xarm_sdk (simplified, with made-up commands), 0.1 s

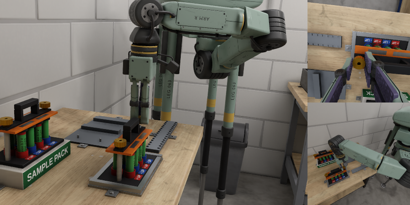R 647 -308 924, 0 0 -100, 96 -29 0, 24. Base. Camera 1444 -400 1165, -96 15 -25, 14 99 6
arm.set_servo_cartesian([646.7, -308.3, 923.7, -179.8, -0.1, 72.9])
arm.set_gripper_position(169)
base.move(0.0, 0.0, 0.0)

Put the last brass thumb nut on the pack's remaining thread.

arm.set_servo_cartesian([645.7, -308.2, 922.5, -179.8, -0.1, 72.9])
arm.set_gripper_position(117)
base.move(-0.1, 0.0, 0.0)
